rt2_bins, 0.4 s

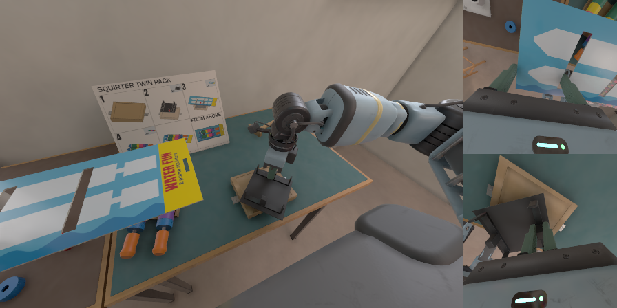R 442 -261 81, -1 0 -100, 67 -75 0, 13. L 377 281 269, -1 0 -100, -1 -100 0, 87. Base. Head -22 45. Camera 215 -31 465, 65 -27 -71, -38 -93 0

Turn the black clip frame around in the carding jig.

0 128 135 129 128 129 185 235 128 128 128 128 128 128 60 128 128 128 128 128
